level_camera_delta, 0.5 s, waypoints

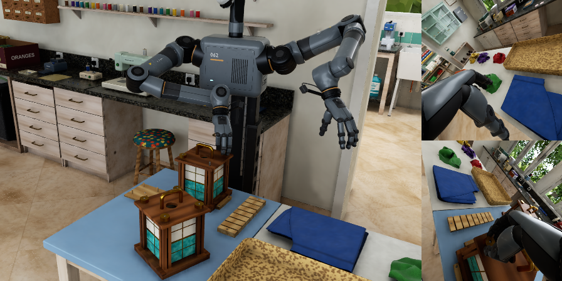R 77 622 1462, -1 100 2, 9 2 -100, 18, tips 17 30 124, 25 66 125, 6 63 124, -14 43 57. L 431 484 1265, 0 100 1, -43 -1 90, 96, tips 17 13 122, 29 -106 123, 6 -107 125, -18 -107 121. Base. Camera 824, 1 37 93, 100 -3 0

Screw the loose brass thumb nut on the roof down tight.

R504500499500441500503t500498500i500501500m500501500r500500500 L500500500t500500500 B500500500
